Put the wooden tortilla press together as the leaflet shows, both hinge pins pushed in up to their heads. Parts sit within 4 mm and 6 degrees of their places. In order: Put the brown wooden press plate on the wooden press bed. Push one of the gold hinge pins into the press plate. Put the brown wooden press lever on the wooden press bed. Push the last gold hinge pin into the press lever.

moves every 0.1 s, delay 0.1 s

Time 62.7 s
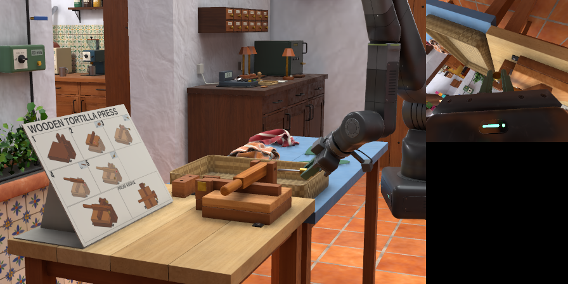C510 R560596674451562561465550421019e594469642

hold
hold
R500500502
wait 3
R498499502500501502500
R496499504
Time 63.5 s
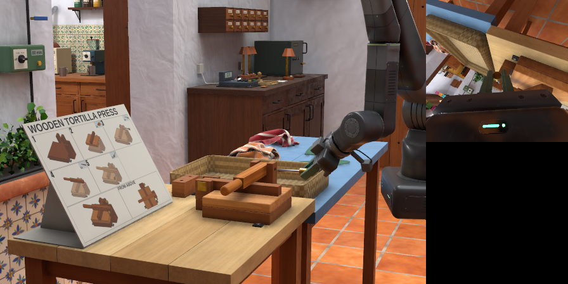C510 R560596674451562561465550421019e593470642

R494500504500501501500
R494500504
R492499504
R491499505500500501500
R489499506
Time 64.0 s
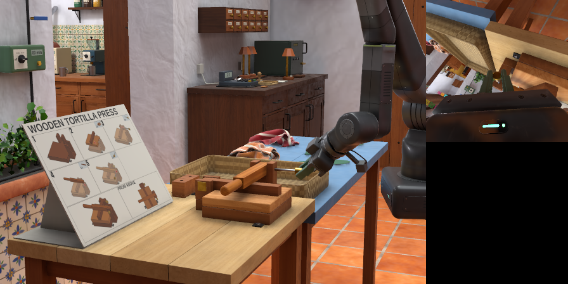C510 R556596676451561562463550421019e591470645

R488499507
R487500507
R487500507
R487499507
R487499507
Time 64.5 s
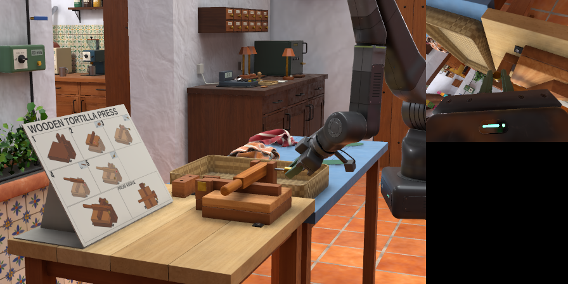C510 R549596679451561562463550421019e586471650

R489499506
R492500505
R495500503
R497499502
R498499502
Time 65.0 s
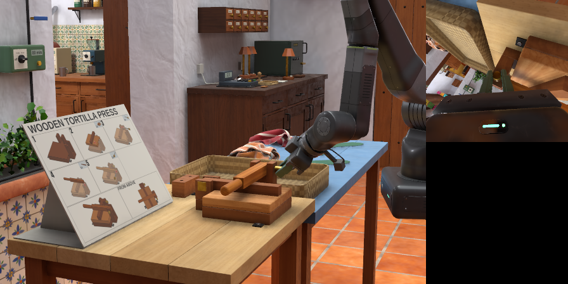C510 R544596681451561562463550421019e584471653

hold
hold
R499499501500500500514
hold
hold
hold
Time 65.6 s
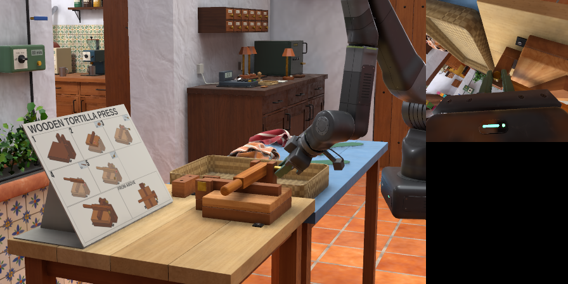C510 R543596681451562562463550421033e584471653

R501500501
hold
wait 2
R504496497
R507490492500500500537
R511478487
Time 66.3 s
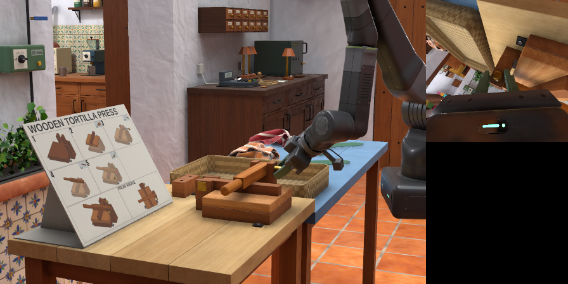C510 R544595681451561562463550421033e587469652

R514466484
R514454485
R511448488
R508453492
R506463494
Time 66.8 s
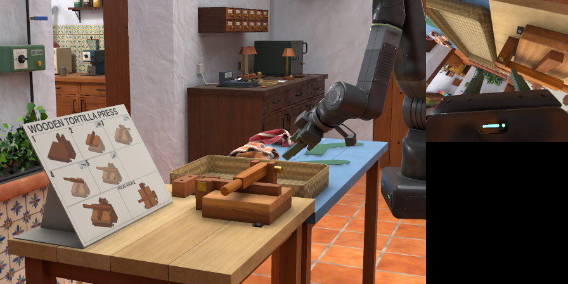C510 R550573673451562561463549421070e614455658

R503476497
R501488499
R500496500
hold
hold
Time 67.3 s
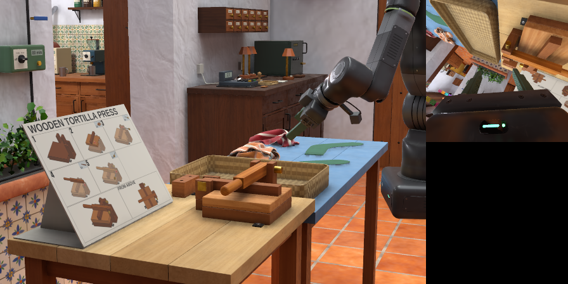C510 R552565671451561562463550421070e620452661

hold
hold
hold
hold
hold
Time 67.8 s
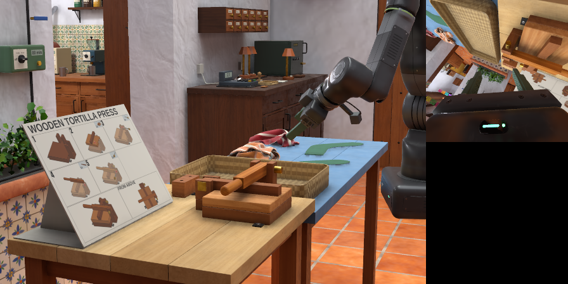C510 R551565671451561562463550421070e620452661

hold
hold
hold
hold
hold
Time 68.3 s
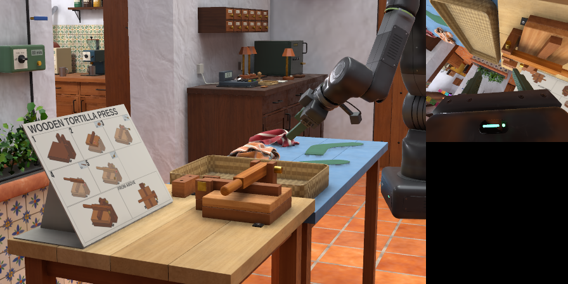C510 R551565671451561562463550421070e620452661

done
